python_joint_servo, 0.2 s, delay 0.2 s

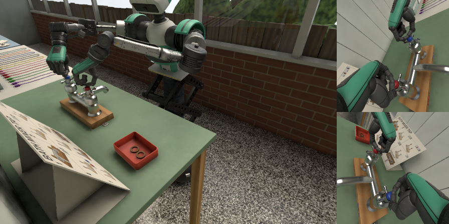R joints 111 41 -86 86 95 -61 1, 618 -92 1009, 5 2 -100, 71 71 5, 0, tips 17 41 105, 20 51 106, 7 43 68, -10 40 61, -21 40 55. L joints 101 41 -73 89 84 -66 2, 617 89 1009, 9 -1 -100, -70 71 -7, 0, tips 16 -41 105, 20 -50 106, 6 -44 68, -10 -40 60, -21 -40 55. Torso joints 182. Base. Camera 943 839 1380, -61 -56 -56, -66 75 -4
right.servo_j([1.932, 0.717, -1.495, 1.505, 1.652, -1.067, 0.014])
right.gripper.move(0.000)
right.move_thumb(0.017, 0.041, 0.105)
right.move_index(0.020, 0.051, 0.106)
right.move_middle(0.007, 0.043, 0.068)
right.move_ring(-0.010, 0.040, 0.061)
right.move_little(-0.021, 0.040, 0.055)
left.servo_j([1.762, 0.711, -1.268, 1.555, 1.470, -1.151, 0.043])
left.gripper.move(0.000)
left.move_thumb(0.016, -0.041, 0.105)
left.move_index(0.020, -0.050, 0.106)
left.move_middle(0.006, -0.044, 0.068)
left.move_ring(-0.010, -0.040, 0.060)
left.move_little(-0.021, -0.040, 0.055)
torso.move(0.182)
base.move(0.000, 0.000, 0.000)

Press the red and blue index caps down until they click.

right.servo_j([1.928, 0.710, -1.499, 1.494, 1.653, -1.072, 0.006])
right.move_thumb(0.019, 0.053, 0.099)
right.move_index(0.022, 0.040, 0.100)
right.move_middle(0.007, 0.043, 0.065)
right.move_ring(-0.010, 0.040, 0.059)
right.move_little(-0.021, 0.040, 0.052)
left.servo_j([1.758, 0.705, -1.274, 1.544, 1.467, -1.153, 0.038])
left.move_thumb(0.019, -0.052, 0.099)
left.move_index(0.022, -0.039, 0.100)
left.move_middle(0.006, -0.044, 0.065)
left.move_ring(-0.010, -0.041, 0.058)
left.move_little(-0.021, -0.041, 0.052)
torso.move(0.181)
